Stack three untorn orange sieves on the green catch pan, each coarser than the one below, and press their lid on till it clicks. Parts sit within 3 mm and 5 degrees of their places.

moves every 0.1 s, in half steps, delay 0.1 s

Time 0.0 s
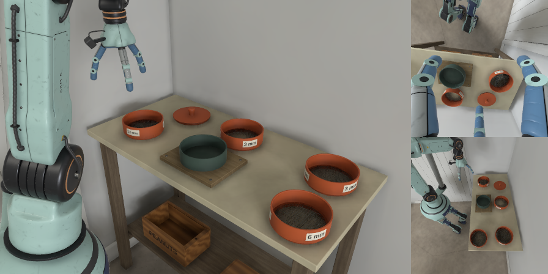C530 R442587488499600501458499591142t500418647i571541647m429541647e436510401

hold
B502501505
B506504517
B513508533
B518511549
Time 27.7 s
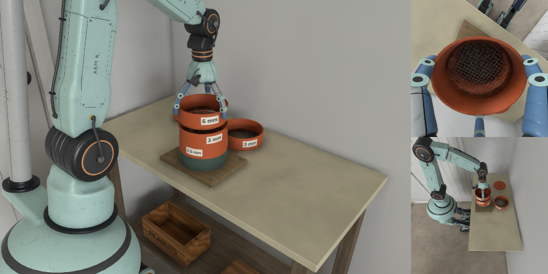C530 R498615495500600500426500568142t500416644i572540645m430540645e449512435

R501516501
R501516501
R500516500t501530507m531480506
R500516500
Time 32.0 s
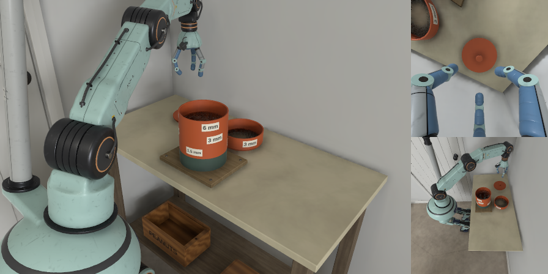C530 R486616576500600500426500567068t500450647i533519647m467519647e460554493

R500596500t500512500i497498500m503498500
R500594500t500512500i498499500
R500590500t500503499i494497499m506497499
R500576500t500510497i484491495m515491495
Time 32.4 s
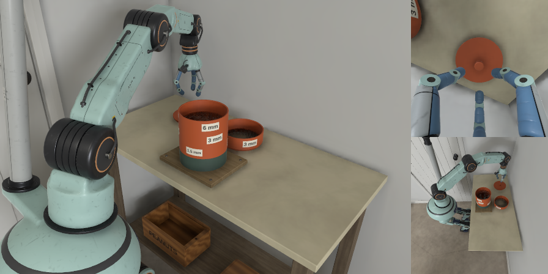C530 R486637576500600500426500568053t500463647i529517647m471516647e461556494

R501552501t500503500i500501500m499500500
R500528500i504502501m496502501
hold
hold
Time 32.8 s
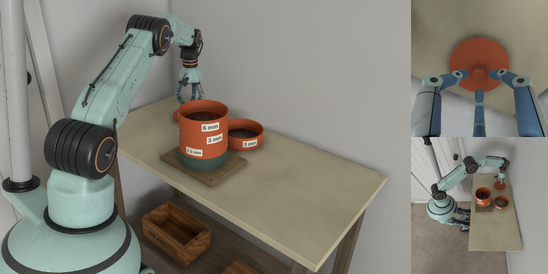C530 R486647576500600500426500568046t500467647i526515646m474515646e462560496

hold
R501520501t500501500i499500500m501500500
R503540503t500506498i493496498m507496498
R503544503t500504500i497498500m503498500
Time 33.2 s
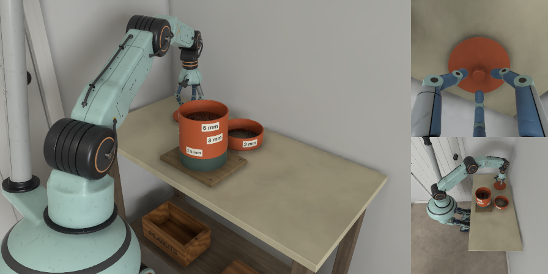C530 R486649576500600500426500568048t500467647i528516647m472516647e462561496

R501536501t500509497i489494496m511494496
R500520500t500501501i501500501m499501501
R500508500
hold
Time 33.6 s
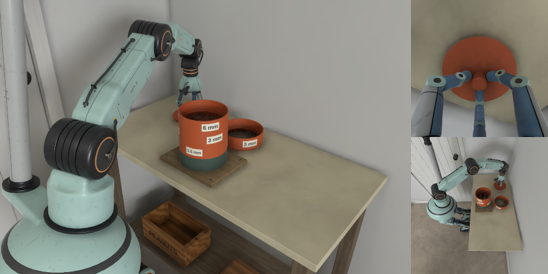C530 R486656576500600500426500568034t500474646i521512645m479512645e462564498

Rt500505501i496498501m504498501
Rt500512500i490494500m510494500
Rt500513500i489494500
Rt500504499i497498499m503498499
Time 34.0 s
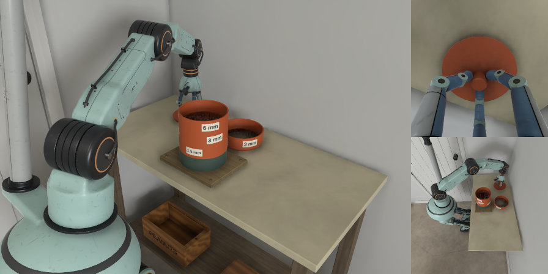C530 R486656577500600500426500568026t500479647i519510647m481511647e462564498

Rt500506496i491495495m508495495
Rt500514492i482489488m517490489
Rt500521488i474485482m526485483
Rm524487484
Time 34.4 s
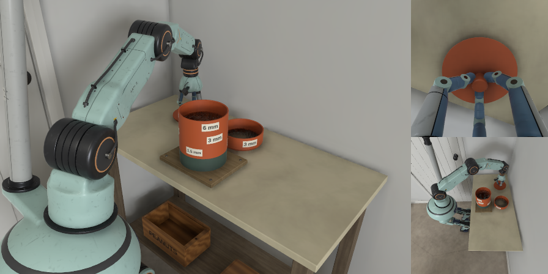C530 R486656577500600500426500568018t500483645i515509645m485508645e462564498

hold
Rt500514493i481489488m518491490
hold
Ri481488488
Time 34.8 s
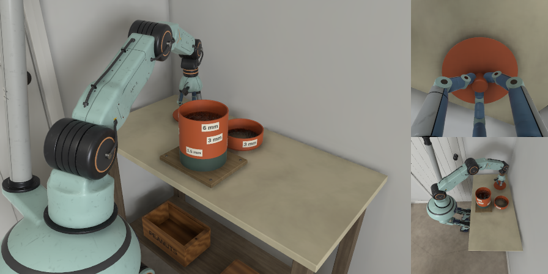C530 R486656577500600500426500568018t500484645i515509645m486508645e462564498

hold
R500496500
R500474500
R500446500
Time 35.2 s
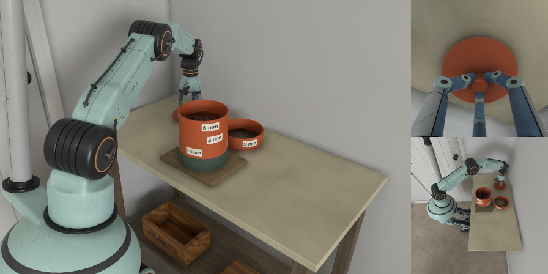C530 R486655576500600500426500568018t500484645i515508645m485508645e462564498

R499418499
R500398497t500515492i479488487m519490488
R502388493t500518490i477486484m522488486
R502390485t500520488i474485481m525487483
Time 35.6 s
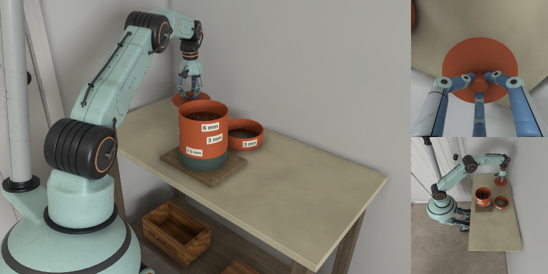C530 R487636576500600501426500568017t500484645i515508645m486508645e461558495

R503394468t500521488i473484480m526486482
R506406449
R511418428
R515436412
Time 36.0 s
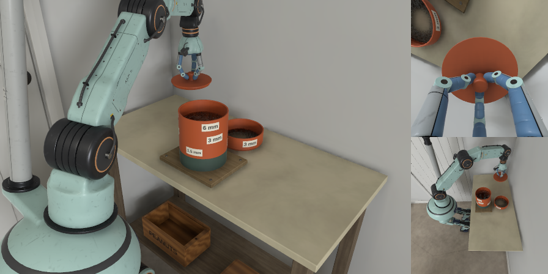C530 R488614568500600501426499567017t500484645i515508645m486508645e460546487

R516454398
R516470392
R518478388
R518482391
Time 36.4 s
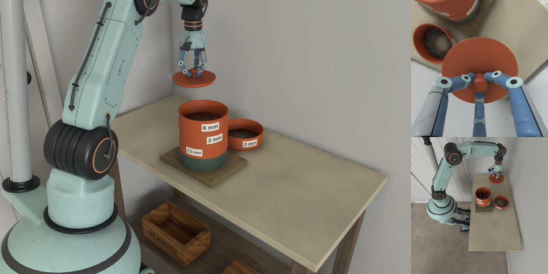C530 R491605546500600501426499567017t500484645i515508645m486508645e459528468

R516484389
R516486389
R518488388
R518490388
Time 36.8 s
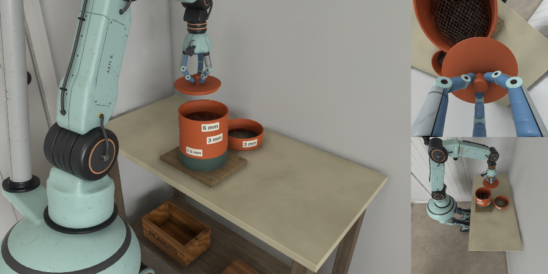C530 R495602522500600501426499568017t500484645i515508645m486508644e455517449

R516496389
R517506396
R513520424
R508530455
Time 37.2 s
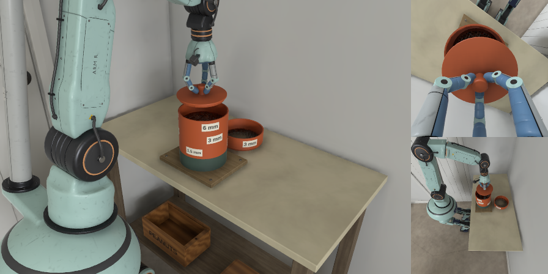C530 R498602499500600502426499568017t500484645i515508645m486508644e448511434

R504522478
hold
hold
hold
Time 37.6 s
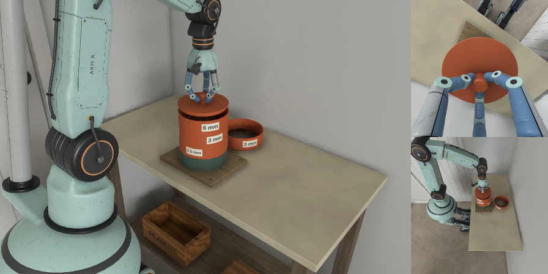C530 R499606495500600501426500568017t500484645i515508645m486508644e446511432

R500508503497500503500
R500514503496500501500
R501518501496500501500
R500518500
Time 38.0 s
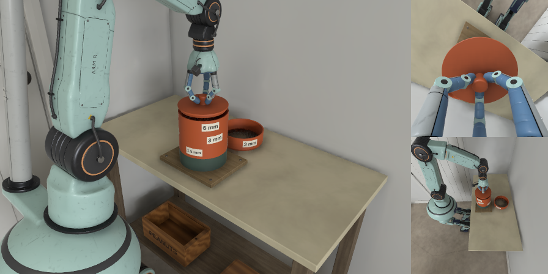C530 R499608495500600499426501568017t500484645i515508645m486508644e447511434

R500516500
R500514500
R500510500
hold
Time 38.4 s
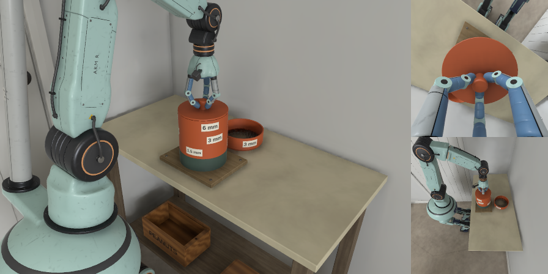C530 R499611495499600498426501568017t500484645i515508645m486508644e449512435

R500502500
hold
R500504500
R500508500i473483480m525487483
R500514500
R500520500
R500524500
R501526501t500521488i473485481m525485482
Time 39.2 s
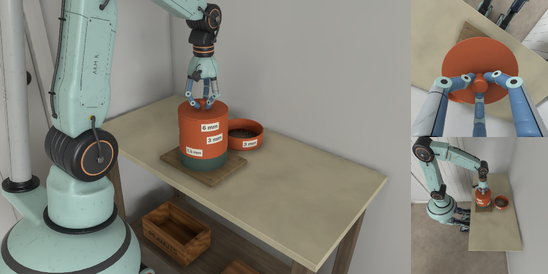C530 R499612495499600498426501568016t500484645i515508645m486508644e449512436

R501530501
hold
hold
R500522500
R500514500
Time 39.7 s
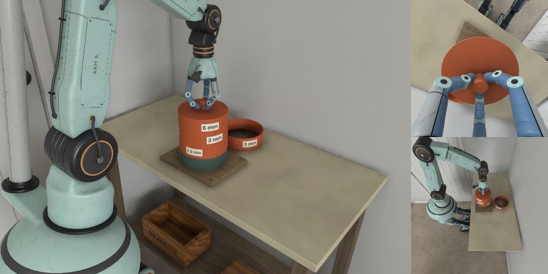C530 R499612495500600498426501568016t500484644i516508644m487508643e449512436

R500506500
R500498500
R500494500
R500490500
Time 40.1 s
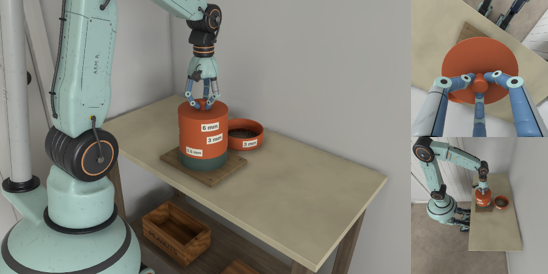C530 R499612495499600498426501568017t500484645i516508644m486508644e449512436

hold
hold
hold
R500504500
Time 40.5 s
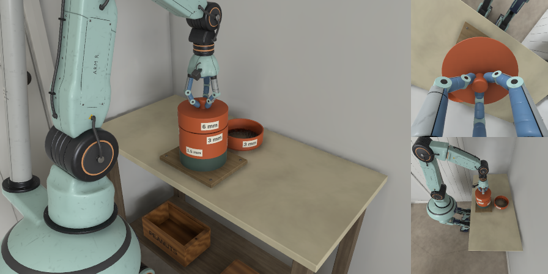C530 R499610495499600498426501568017t500484645i515508644m486508644e449512435

R500508500t500516491i479488487m520489487
Rt500506498i492496497m507496497
Rt500499500i501500500m499500500
Rt500497500i502501500m497501500
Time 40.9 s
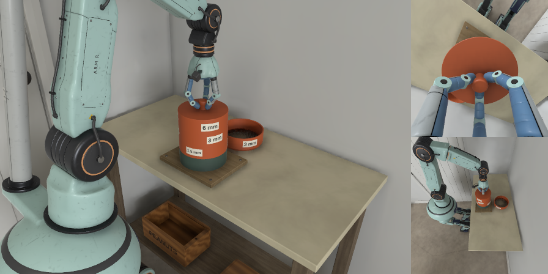C530 R499611495499600498426501568018t500483645i516509645m486508644e449512436

R500502500t500496500i503502500m497502500
hold
Rt500498500i502501500
Rt500497500i502501500m497502501
Rt500496501i502502501m496502502
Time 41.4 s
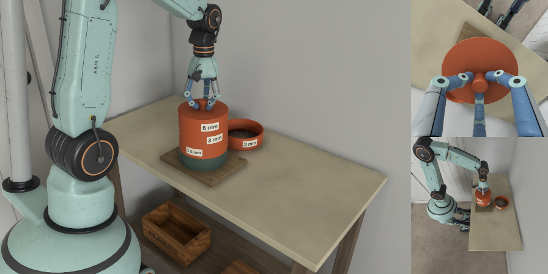C530 R499612495499600498426501568026t500479645i519510645m483510644e449512436

Rt500496501i503502501m496502502
R500498500t500494501i505503501m495503501
R500482500m496503501
R500462500t500494501i506503501m494504501
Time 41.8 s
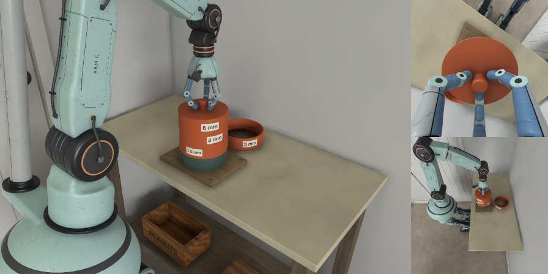C530 R499611495499600498426501568034t500474646i522512646m479512646e449512436

R497440497t500490500i509506500m490506500
R493428493
R488422487i506504500m494503500
R484430482
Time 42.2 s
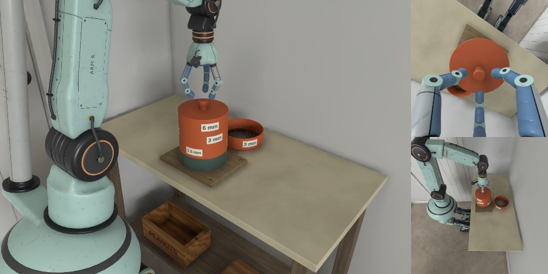C530 R498599494499600498426501568054t500465647i530517646m470518646e445511432

R484448482t500499500
R487464485
R492482491
hold
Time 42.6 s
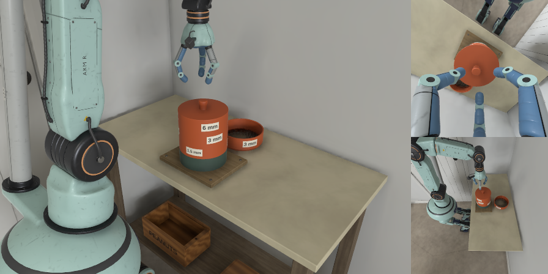C530 R495587491499600498426501568059t500462646i533519646m467519647e441509426

hold
hold
hold
hold
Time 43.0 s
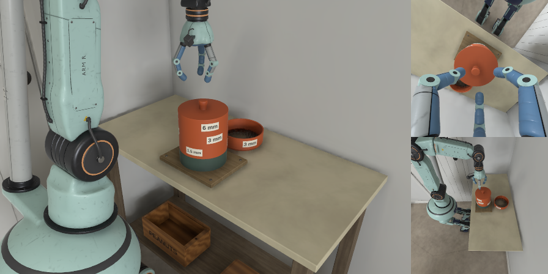C530 R495587490499600498426501568059t500462646i533519646m467519647e440509425

hold
hold
hold
hold
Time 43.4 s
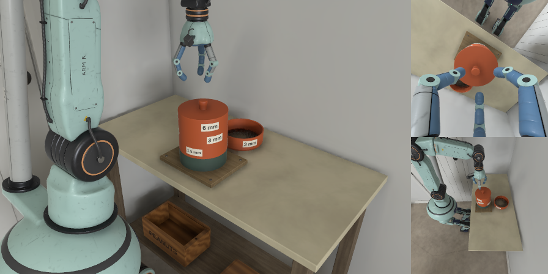C530 R495587490499600498426501568059t500462646i533519646m467519647e440509425

hold
hold
